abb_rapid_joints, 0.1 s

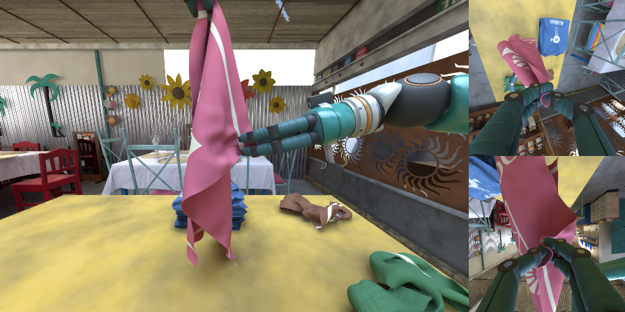R joints 56 59 -44 107 -51 38 35, 460 -26 1074, 11 96 -26, -99 11 -1, 0, tips 0 -6 145, 12 3 147, -12 1 147. L joints 112 51 -50 92 95 -98 -110, 474 53 1288, 41 -25 -88, 91 5 41, 0, tips 0 2 144, 12 2 145, -12 -4 147. Torso joints 485. Base. Head 0 10. Camera 201 0 1099, 98 0 -17, 0 -100 0
T_ROB_R: MoveAbsJ [56.0,59.4,-44.2,107.0,-51.5,38.3,34.9], vmax, fine, tool0;
T_ROB_R: g_MoveTo 0.0;
T_ROB_R: Set_thumb [0.0,-5.8,145.5];
T_ROB_R: Set_index [11.5,2.9,147.5];
T_ROB_R: Set_middle [-11.5,0.9,146.7];
T_ROB_L: MoveAbsJ [112.0,51.0,-50.1,92.3,95.4,-98.2,-109.7], vmax, fine, tool0;
T_ROB_L: g_MoveTo 0.0;
T_ROB_L: Set_thumb [0.0,1.8,144.0];
T_ROB_L: Set_index [11.5,1.8,144.9];
T_ROB_L: Set_middle [-11.5,-4.2,147.2];
Set_torso [485.5];
Set_base [0.0,0.0,0.0];
Set_head [0.0,10.1];

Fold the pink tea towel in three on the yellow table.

T_ROB_R: MoveAbsJ [56.4,59.8,-44.4,107.1,-51.7,38.5,35.2], vmax, fine, tool0;
T_ROB_R: Set_thumb [0.0,18.9,130.2];
T_ROB_R: Set_index [11.5,-18.9,135.2];
T_ROB_R: Set_middle [-11.5,-19.3,134.9];
T_ROB_L: MoveAbsJ [112.0,51.1,-50.1,92.3,95.4,-98.3,-109.7], vmax, fine, tool0;
T_ROB_L: Set_thumb [0.0,-20.3,130.2];
T_ROB_L: Set_index [11.5,17.4,135.6];
T_ROB_L: Set_middle [-11.5,17.4,135.7];
